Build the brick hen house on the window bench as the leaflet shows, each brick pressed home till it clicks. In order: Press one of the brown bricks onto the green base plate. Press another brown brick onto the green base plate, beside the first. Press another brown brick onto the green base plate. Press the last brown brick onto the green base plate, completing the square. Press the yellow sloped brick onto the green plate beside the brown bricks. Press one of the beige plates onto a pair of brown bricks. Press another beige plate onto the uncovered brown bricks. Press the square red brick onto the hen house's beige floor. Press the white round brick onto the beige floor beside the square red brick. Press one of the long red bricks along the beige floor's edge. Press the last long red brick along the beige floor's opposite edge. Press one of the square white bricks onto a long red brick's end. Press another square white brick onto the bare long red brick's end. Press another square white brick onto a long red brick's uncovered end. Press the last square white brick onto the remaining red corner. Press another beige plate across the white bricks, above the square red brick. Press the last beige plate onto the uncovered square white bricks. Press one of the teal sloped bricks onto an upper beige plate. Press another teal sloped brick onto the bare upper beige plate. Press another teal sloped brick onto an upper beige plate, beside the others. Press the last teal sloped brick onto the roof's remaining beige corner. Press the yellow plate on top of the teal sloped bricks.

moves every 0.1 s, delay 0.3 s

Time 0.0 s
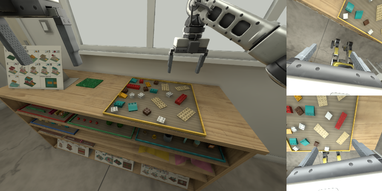C536 R540542346500600500600500495110e576517292 L444519301500600500600500495110e397477248 E502536

hold
E510500
E535500
E568500
E595500
E606500
E596501
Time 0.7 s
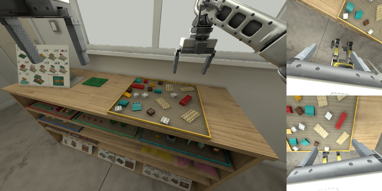C536 R554542340500600500598500483110e584517281 L453519307500600500599500483110e400477260 E509536

E567501
hold
hold
hold
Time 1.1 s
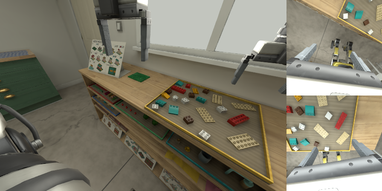C536 R596542307500600500583500445110e599516241 L490519317500600500583500445110e423477295 E533536

hold
hold
hold
hold
R500497500 L500497500
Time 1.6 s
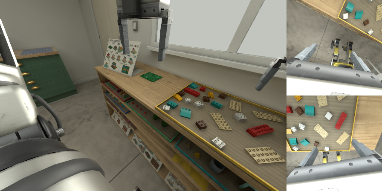C536 R600542301500600500580500440110e600516235 L495519317500600500580500441110e426477298 E536536

R500490500e500491500 L500490500e500491500
R500482500e500482500 L500482500e500482500
R500476500e499477500 L500477500e500478500
R500476500e499477501 L500476500e501478499
R500478500e500478500 L500477500e501479499
R500480500e500480500 L500480500e500480500
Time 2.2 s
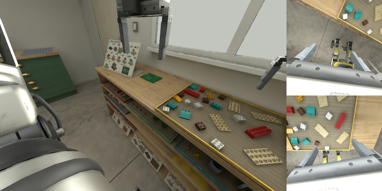C536 R600542301500600500580500440110e599515236 L495518317500600500580500441110e426475298 E536536

R500481500e500481500 L500481500e500480500
R500481500e500481500 L500481500e500480500
R500484500e501482499 L500484500e499481501
R500491500e502488499 L500491500e498486502
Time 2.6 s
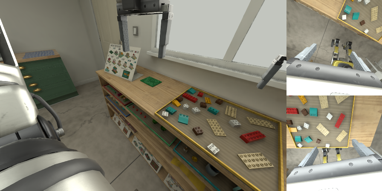C536 R600541301500600500580500440110e599514236 L495517317500600500580500441110e427475298 E536536

L500498500
hold
hold
hold
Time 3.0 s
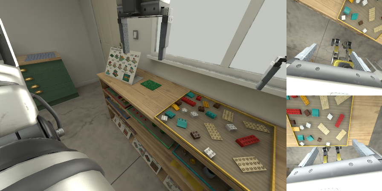C536 R600543301500600500580500440110e600517235 L495519317500600500580500440110e426477298 E536536

hold
R500500500 B500500503
B500500510
B500500519
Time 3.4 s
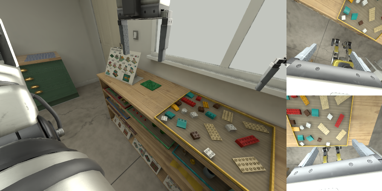C536 R600543301500600500580500440110e600517235 L495519317500600500580500440110e426477298 E536536

B500500528
R499500501 L499500500 B500500536
B500500544
L499500500 B500500551
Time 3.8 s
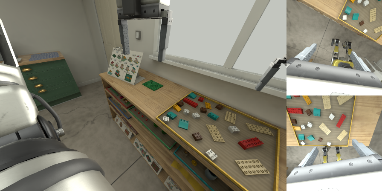C536 R600543301500600500580500440110e600517237 L495519317500600500580500441110e425477298 E536536

B500500558
B500500564
L499500500 B500500570
R499499501 B500500574
